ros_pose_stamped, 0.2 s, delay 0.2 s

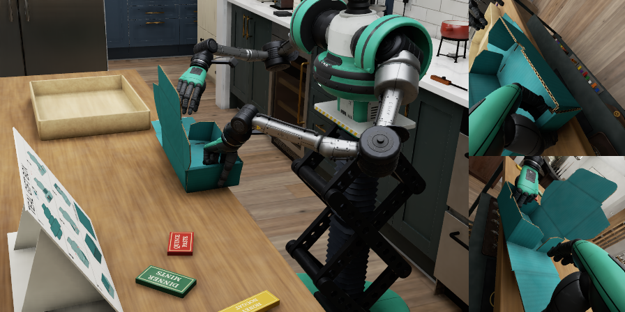R 444 -230 965, 25 15 -96, 45 86 26, 96, tips 15 -12 123, 21 105 124, 4 106 125, -13 106 121, -28 104 102. L 463 103 872, 23 9 -97, -5 100 8, 7, tips 14 -33 125, 23 -55 124, 6 -55 124, -10 -44 55, -22 -42 51. Base. Camera 930 1478 1552, -32 -87 -39, -94 34 2
right_pose: {position: {x: 0.4441, y: -0.2301, z: 0.9649}, orientation: {x: 0.245, y: 0.958, z: 0.107, w: 0.104}}
right_gripper: {position: 0.0960}
right_thumb: {thumb_x: 0.0147, thumb_y: -0.0119, thumb_z: 0.1227}
right_index: {index_x: 0.0210, index_y: 0.1055, index_z: 0.1240}
right_middle: {middle_x: 0.0039, middle_y: 0.1059, middle_z: 0.1252}
right_ring: {ring_x: -0.0129, ring_y: 0.1065, ring_z: 0.1212}
right_little: {little_x: -0.0282, little_y: 0.1044, little_z: 0.1022}
left_pose: {position: {x: 0.4627, y: 0.1030, z: 0.8724}, orientation: {x: -0.018, y: 0.992, z: 0.042, w: 0.115}}
left_gripper: {position: 0.0066}
left_thumb: {thumb_x: 0.0139, thumb_y: -0.0333, thumb_z: 0.1247}
left_index: {index_x: 0.0233, index_y: -0.0553, index_z: 0.1241}
left_middle: {middle_x: 0.0056, middle_y: -0.0546, middle_z: 0.1244}
left_ring: {ring_x: -0.0099, ring_y: -0.0437, ring_z: 0.0550}
left_little: {little_x: -0.0222, little_y: -0.0419, little_z: 0.0513}
base: {forward: 0.0000, left: 0.0000, turn_left: 0.000}

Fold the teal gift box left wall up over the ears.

right_pose: {position: {x: 0.4458, y: -0.2299, z: 0.9639}, orientation: {x: 0.245, y: 0.958, z: 0.107, w: 0.103}}
right_thumb: {thumb_x: 0.0147, thumb_y: -0.0121, thumb_z: 0.1226}
right_middle: {middle_x: 0.0040, middle_y: 0.1056, middle_z: 0.1251}
right_ring: {ring_x: -0.0129, ring_y: 0.1067, ring_z: 0.1212}
right_little: {little_x: -0.0276, little_y: 0.1037, little_z: 0.1023}
left_pose: {position: {x: 0.4629, y: 0.1042, z: 0.8752}, orientation: {x: -0.025, y: 0.994, z: 0.024, w: 0.105}}
left_gripper: {position: 0.0000}
left_thumb: {thumb_x: 0.0159, thumb_y: -0.0413, thumb_z: 0.1227}
left_index: {index_x: 0.0232, index_y: -0.0545, index_z: 0.1243}
left_middle: {middle_x: 0.0066, middle_y: -0.0551, middle_z: 0.1244}
left_ring: {ring_x: -0.0099, ring_y: -0.0418, ring_z: 0.0590}
left_little: {little_x: -0.0211, little_y: -0.0407, little_z: 0.0539}
